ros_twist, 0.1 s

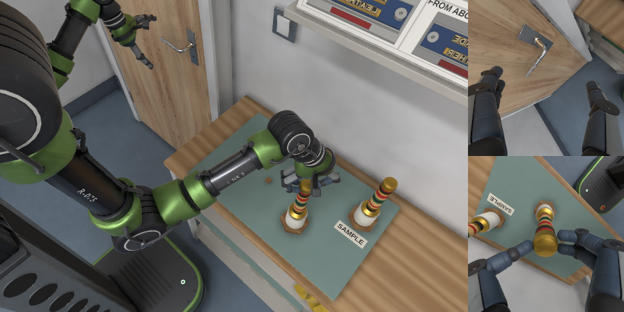R 482 -407 1037, -1 1 -100, -68 73 1, 32, tips 0 -26 127, 12 24 130, -12 23 130. L 530 258 1118, 64 10 -76, -61 -53 -59, 126, tips 0 75 145, 12 -74 147, -12 -74 147. Base. Camera 80 -552 1775, 39 39 -83, 68 -73 -2

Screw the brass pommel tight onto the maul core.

right_twist: {linear: {x: -0.002, y: 0.005, z: -0.007}, angular: {x: -0.01, y: 0.08, z: 0.17}}
right_gripper: {position: 0.032}
right_thumb: {thumb_x: 0.000, thumb_y: 0.000, thumb_z: 0.000}
right_index: {index_x: 0.000, index_y: 0.000, index_z: 0.000}
right_middle: {middle_x: 0.000, middle_y: 0.000, middle_z: 0.000}
left_twist: {linear: {x: 0.000, y: 0.000, z: 0.000}, angular: {x: 0.00, y: 0.00, z: 0.00}}
left_gripper: {position: 0.126}
left_thumb: {thumb_x: 0.000, thumb_y: 0.000, thumb_z: 0.000}
left_index: {index_x: 0.000, index_y: 0.000, index_z: 0.000}
left_middle: {middle_x: 0.000, middle_y: 0.000, middle_z: 0.000}
cmd_vel: {linear: {x: 0.000, y: 0.000}, angular: {z: 0.00}}
